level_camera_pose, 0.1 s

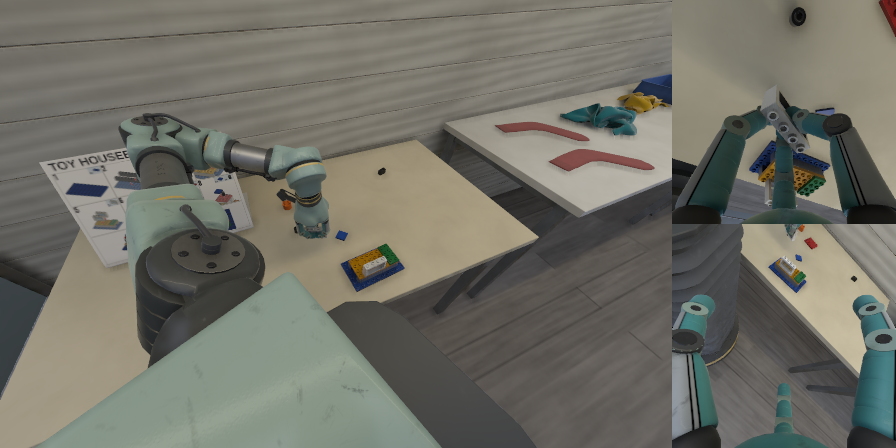R 395 300 23, -58 57 59, 73 2 69, 142, tips 0 -82 147, 71 41 147, -71 41 147. L -60 503 405, 2 99 10, -1 -10 100, 0, tips 0 9 146, 6 -3 146, -5 -2 146. Base. Camera 575, 0 75 66, 100 0 0
R599575256442557559573502569142t500500500i500500500m500500500 L485626351502599510499490600000t500500500i500500500m500500500 B500500500

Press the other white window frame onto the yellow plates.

R599575256442556559573502569142 L502625345503600506479495598023t500479487i476514480m524517478
